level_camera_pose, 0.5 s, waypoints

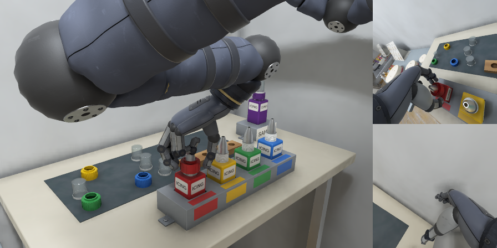R 35 59 956, 0 100 0, -70 0 72, 96, tips 15 -12 123, 21 106 124, 4 106 125, -13 107 122, -28 104 102. L 10 270 537, 0 100 0, 100 0 -3, 44, tips 15 -18 124, 24 -76 125, 7 -77 125, -10 -40 66, -21 -39 60. Camera 374, 0 34 94, 100 0 0
R509515489500600500430500572096t500500500i500500500m500500500r500500500l500500500 L502568384500600500600500497044t500500500i500500500m500500500r500500500l500500500

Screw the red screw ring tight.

L502568385500600500600500493018t500494500i500507500m499510500
